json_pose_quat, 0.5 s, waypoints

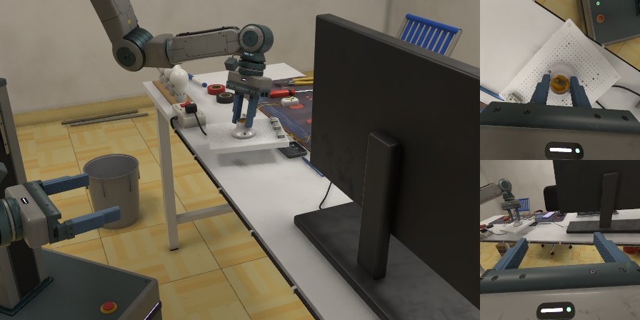R 539 -345 203, 51 86 -7, 86 -51 -5, 110. L 531 262 96, -9 -25 -96, -94 33 0, 33. Camera 1047 -935 634, -36 82 -45, 92 39 -2
{"right": {"position": [0.539, -0.345, 0.203], "rotation": [0.352, -0.644, -0.347, -0.584], "gripper": 0.110}, "left": {"position": [0.531, 0.262, 0.096], "rotation": [0.111, 0.573, -0.808, 0.079], "gripper": 0.033}}

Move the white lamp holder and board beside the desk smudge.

{"left": {"position": [0.547, 0.207, 0.064], "rotation": [0.110, 0.702, -0.695, 0.111], "gripper": 0.023}}
